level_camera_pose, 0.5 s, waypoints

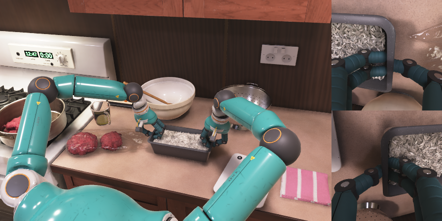R 126 765 940, -14 95 27, -94 -21 27, 0, tips 0 -9 145, 12 8 146, -12 7 146. L -90 781 1020, 26 96 13, -91 20 37, 0, tips 0 8 129, 12 -7 130, -12 -6 130. Camera 836, -3 54 84, 100 6 0
R532691485486595527406479527000t500500500i500500500m500500500 L478695505526596513409520537000t500500500i500500500m500500500

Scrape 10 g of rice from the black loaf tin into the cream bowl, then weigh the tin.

R542681474489595528407480531000t500530480i500476486m500476486 L488685497527596513411519541000t500483486i500516490m500516490
